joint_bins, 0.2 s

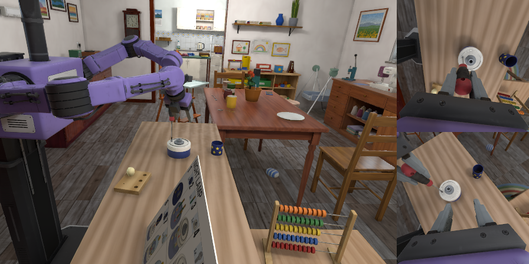R joints 99 28 86 86 88 68 -33, 580 23 1013, 19 53 -82, 94 -34 0, 50. L joints 123 38 61 97 85 97 112, 514 163 1001, 0 0 -100, 100 0 0, 31. Torso joints 716. Base. Camera 643 -925 1328, 0 93 -37, 100 2 5

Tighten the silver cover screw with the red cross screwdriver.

128 128 128 128 128 128 128 136 128 128 128 128 128 128 129 57 128 128 128 128
